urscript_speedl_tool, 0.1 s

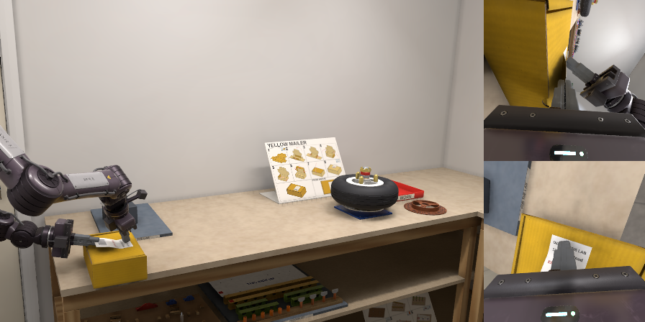R -364 571 1414, 4 88 47, 68 31 -66, 0. L -452 570 1380, 97 16 16, 15 -99 7, 0. Base. Camera 664, 0 22 98, 100 -1 0

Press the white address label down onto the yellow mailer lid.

speedl(in_tool([0.000, 0.000, 0.000, 0.00, 0.00, 0.00]), a=5) # right
rq_move(255) # right
speedl(in_tool([0.001, -0.009, -0.044, 0.00, 0.00, 0.00]), a=5) # left
rq_move(224) # left
set_base([0.000, 0.000, 0.00])
